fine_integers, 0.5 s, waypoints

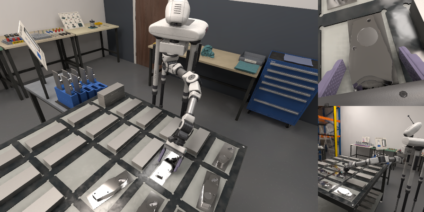R 1003 231 22, 68 -20 -71, -28 -96 0, 91. Base. Camera 1590 329 820, -78 -23 -58, -32 94 6
100278,23113,2226,27765,-3970,11454,9088,0,0,0

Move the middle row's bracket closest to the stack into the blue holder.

100276,23112,1925,27770,-3956,11475,5088,-5,-6,0
